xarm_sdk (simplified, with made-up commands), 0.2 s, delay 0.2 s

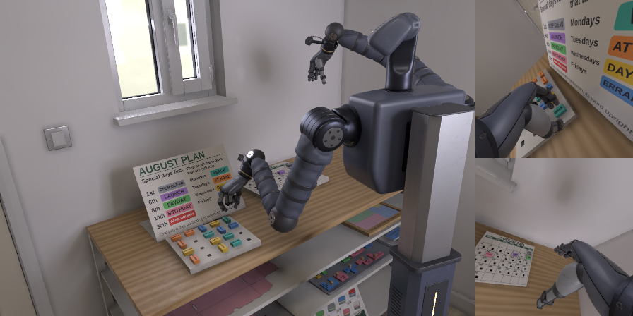R 614 -55 516, 0 0 -100, 100 0 0, 96, tips 15 -12 123, 21 106 124, 4 106 125, -13 107 122, -28 104 102. L 444 419 80, 0 6 -100, 12 -99 -6, 30, tips 15 -25 124, 24 -69 125, 6 -69 126, -10 -40 66, -21 -39 60. Base. Camera -792 725 745, 90 -26 -34, -29 -95 -6
right.set_servo_cartesian([613.7, -55.0, 516.4, -180.0, 0.0, 90.0])
right.set_gripper_position(850)
right.move_thumb(15.0, -12.0, 123.1)
right.move_index(21.1, 105.6, 124.2)
right.move_middle(4.0, 106.2, 125.3)
right.move_ring(-12.5, 106.7, 121.6)
right.move_little(-28.1, 104.4, 102.2)
left.set_servo_cartesian([444.5, 418.6, 79.9, -176.5, -0.2, 6.9])
left.set_gripper_position(262)
left.move_thumb(14.8, -24.6, 124.1)
left.move_index(23.9, -69.2, 125.4)
left.move_middle(6.2, -69.3, 125.7)
left.move_ring(-9.6, -40.4, 65.7)
left.move_little(-21.4, -39.2, 59.7)
base.move(0.0, 0.0, 0.0)

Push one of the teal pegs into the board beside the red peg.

right.set_servo_cartesian([613.6, -54.7, 516.3, -180.0, 0.0, 90.0])
left.set_servo_cartesian([433.4, 439.9, 63.7, -176.2, 0.3, 14.5])
left.move_thumb(14.8, -24.4, 124.1)
left.move_index(23.9, -68.8, 125.4)
left.move_ring(-9.6, -40.2, 65.2)
left.move_little(-21.1, -39.2, 58.9)
